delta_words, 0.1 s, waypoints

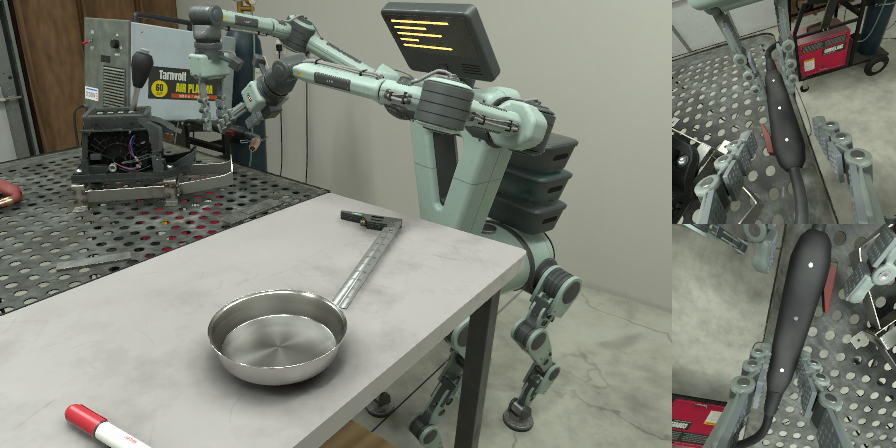R -297 294 1328, 0 100 -1, -65 -1 -76, 28. L -227 284 1263, -57 59 57, 71 1 70, 66. Camera 400, 0 39 92, 100 -1 0

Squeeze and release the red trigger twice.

R right 1 up 2 tipaway 0 close 28 L left 12 down 12 away 12 tipaway 0
